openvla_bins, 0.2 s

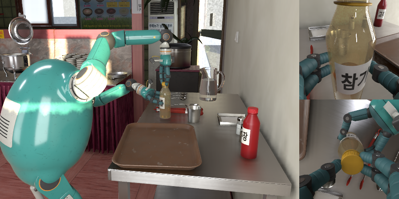R 83 -90 1446, 1 96 26, -23 -25 94, 26, tips 0 -19 145, 12 24 146, -12 24 146. L 80 11 1480, 79 40 -46, -58 22 -79, 52, tips 0 35 145, 12 -33 146, -12 -34 146. Camera 480, 0 -97 -26

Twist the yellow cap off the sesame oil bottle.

129 128 128 128 53 106 22 128 128 128 128 128 128 128 128 128 128 128 128 128 128 128 74 128 128 128 128 128 128 128 128 128
